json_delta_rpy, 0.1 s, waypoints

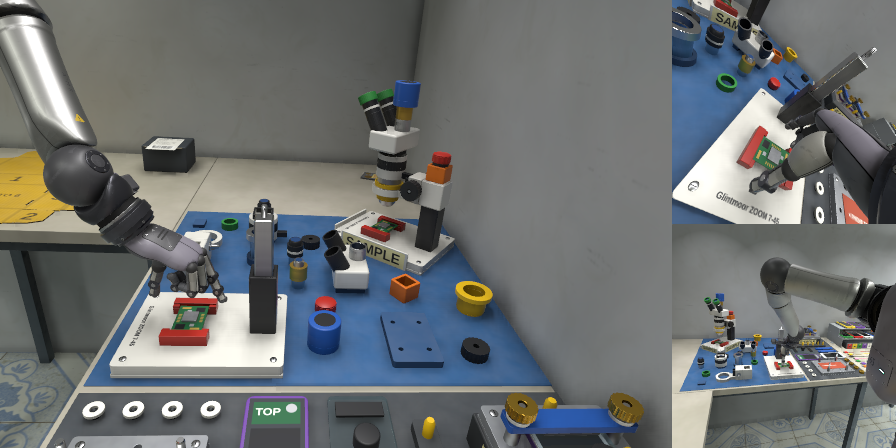R 318 -472 64, 13 0 -99, 16 -99 2, 57, tips 13 -8 104, 13 87 105, 5 37 62, -8 34 55. Base. Camera -130 -769 413, 89 19 -42, 24 -97 7

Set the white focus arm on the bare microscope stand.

{"arm": {"position": {"x": 75.0, "y": 41.6, "z": 26.4}, "rotation": {"roll": 1.4, "pitch": 3.9, "yaw": -39.8}, "thumb": {"thumb_x": -0.3, "thumb_y": -1.6, "thumb_z": -0.6}, "index": {"index_x": -0.2, "index_y": 1.3, "index_z": -0.8}, "middle": {"middle_x": 0.0, "middle_y": 0.1, "middle_z": -0.7}, "ring": {"ring_x": 0.0, "ring_y": -0.1, "ring_z": -0.3}}, "base": {"forward": -0.3, "left": 0.4, "turn_left": 0.0}}
